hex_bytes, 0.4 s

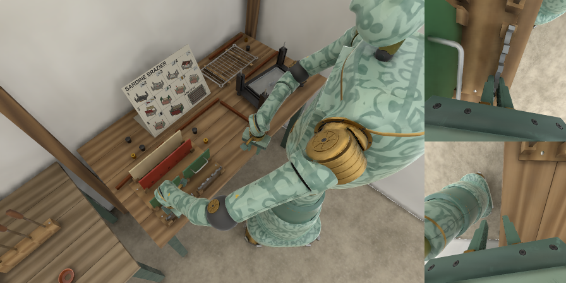R 153 1008 567, 0 100 -1, -87 1 49, 31. L -190 1064 311, 0 100 0, 72 0 -69, 8. Base. Camera 1912, -3 85 52, 100 4 0

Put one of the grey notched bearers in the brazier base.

800800800800800800B898497D6507800800800FF3800800800
